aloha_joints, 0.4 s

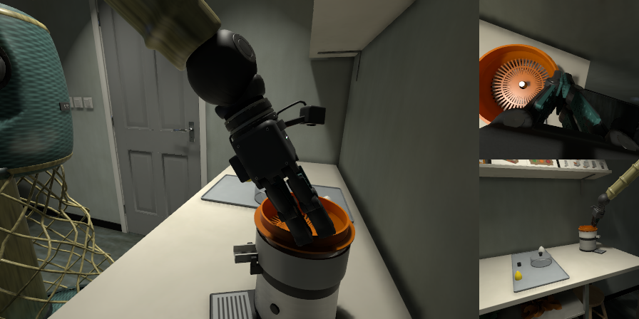R joints 146 51 -3 99 81 29 70, 764 -676 1076, 46 -28 -84, -47 -88 3, 3. Torso joints 771. Base. Camera 611 -895 1233, 23 94 -26, 97 -24 2
[2.555, 0.886, -0.048, 1.728, 1.412, 0.509, 1.221, 0.03, 0.771, 0.000, 0.000, 0.000]

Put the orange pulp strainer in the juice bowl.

[2.529, 0.891, -0.041, 1.723, 1.381, 0.496, 1.251, 0.00, 0.771, 0.000, 0.000, 0.000]
